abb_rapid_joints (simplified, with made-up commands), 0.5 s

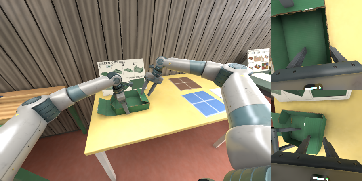R joints 99 51 -99 90 -67 74 -140, 654 -269 87, 2 39 -92, -6 -92 -39, 54. L joints 83 8 -81 83 86 -84 -19, 617 -106 17, -2 -22 -97, -100 6 0, 88. Torso joints 553. Base. Head -17 35. Camera 136 -28 515, 78 -24 -58, -30 -95 0
T_ROB_R: MoveAbsJ [99.3,50.9,-98.5,89.8,-66.6,73.7,-140.5], v10, fine, tool0;
T_ROB_R: g_MoveTo 54.2;
T_ROB_L: MoveAbsJ [82.5,7.9,-81.5,83.0,86.0,-84.3,-19.1], v10, fine, tool0;
T_ROB_L: g_MoveTo 88.2;
Set_torso [552.5];
Set_base [0.0,0.0,0.0];
Set_head [-17.4,35.0];

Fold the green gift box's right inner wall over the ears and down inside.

T_ROB_R: MoveAbsJ [102.3,43.9,-103.4,91.3,-75.1,77.9,-131.2], v60, fine, tool0;
T_ROB_R: g_MoveTo 54.6;
T_ROB_L: MoveAbsJ [81.7,7.2,-81.4,80.4,87.6,-84.8,-20.8], v30, fine, tool0;
T_ROB_L: g_MoveTo 88.0;
Set_torso [551.6];
Set_base [0.1,0.0,0.0];
